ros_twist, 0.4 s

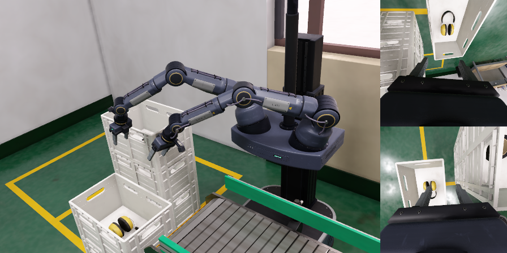R 478 -684 775, 0 -31 -95, -100 -1 0, 61. L 479 -409 777, 21 -52 -83, 97 0 25, 78. Camera 1352 715 1681, -62 -62 -48, -67 74 -10

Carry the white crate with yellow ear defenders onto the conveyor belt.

right_twist: {linear: {x: 0.000, y: 0.001, z: -0.080}, angular: {x: 0.00, y: 0.00, z: 0.00}}
right_gripper: {position: 0.061}
left_twist: {linear: {x: 0.000, y: 0.001, z: -0.081}, angular: {x: 0.00, y: 0.00, z: 0.00}}
left_gripper: {position: 0.078}
